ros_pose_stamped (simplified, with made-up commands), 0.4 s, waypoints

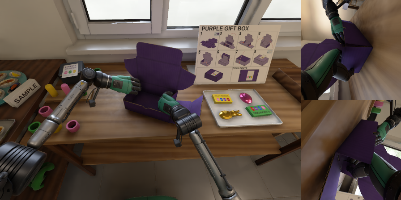R 543 -130 36, 76 -44 -47, 46 88 -9, 0, tips 19 43 122, 21 55 125, 5 52 125, -13 48 121, -28 50 109. L 623 47 42, 58 -41 -71, 45 88 -14, 6, tips 14 -39 120, 21 -58 122, 4 -62 122, -12 -67 121, -27 -69 110. Base. Head -3 40. Camera 151 -5 502, 66 -5 -75, -6 -100 1
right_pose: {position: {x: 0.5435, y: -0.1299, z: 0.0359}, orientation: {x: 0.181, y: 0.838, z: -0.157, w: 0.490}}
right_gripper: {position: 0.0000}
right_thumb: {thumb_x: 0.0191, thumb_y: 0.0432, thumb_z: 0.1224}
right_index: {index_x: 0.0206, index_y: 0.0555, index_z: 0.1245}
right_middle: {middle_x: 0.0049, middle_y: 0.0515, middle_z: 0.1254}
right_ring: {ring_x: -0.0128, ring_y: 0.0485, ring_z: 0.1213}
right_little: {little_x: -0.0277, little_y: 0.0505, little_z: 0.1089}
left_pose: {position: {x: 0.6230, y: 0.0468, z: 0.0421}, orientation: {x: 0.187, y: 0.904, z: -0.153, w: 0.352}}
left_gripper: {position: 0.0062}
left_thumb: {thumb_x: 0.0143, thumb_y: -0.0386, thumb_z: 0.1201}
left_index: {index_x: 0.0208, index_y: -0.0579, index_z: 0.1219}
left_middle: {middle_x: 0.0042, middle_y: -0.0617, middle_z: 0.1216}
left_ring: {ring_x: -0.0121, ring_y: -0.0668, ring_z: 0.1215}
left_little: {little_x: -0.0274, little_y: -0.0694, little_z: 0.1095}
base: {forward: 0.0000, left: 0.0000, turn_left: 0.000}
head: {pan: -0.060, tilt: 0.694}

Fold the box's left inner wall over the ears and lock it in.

right_pose: {position: {x: 0.5446, y: -0.1291, z: 0.0264}, orientation: {x: 0.181, y: 0.824, z: -0.165, w: 0.511}}
right_thumb: {thumb_x: 0.0209, thumb_y: 0.0763, thumb_z: 0.1024}
right_index: {index_x: 0.0197, index_y: 0.0364, index_z: 0.1153}
right_middle: {middle_x: 0.0050, middle_y: 0.0392, middle_z: 0.1181}
right_ring: {ring_x: -0.0117, ring_y: 0.0439, ring_z: 0.1189}
right_little: {little_x: -0.0277, little_y: 0.0514, little_z: 0.1089}
left_pose: {position: {x: 0.6268, y: 0.0446, z: 0.0341}, orientation: {x: 0.199, y: 0.906, z: -0.120, w: 0.354}}
left_gripper: {position: 0.0000}
left_thumb: {thumb_x: 0.0199, thumb_y: -0.0635, thumb_z: 0.1097}
left_index: {index_x: 0.0198, index_y: -0.0435, index_z: 0.1170}
left_middle: {middle_x: 0.0041, middle_y: -0.0536, middle_z: 0.1208}
left_ring: {ring_x: -0.0121, ring_y: -0.0592, ring_z: 0.1215}
left_little: {little_x: -0.0275, little_y: -0.0612, little_z: 0.1095}
base: {forward: -0.0006, left: 0.0003, turn_left: 0.000}
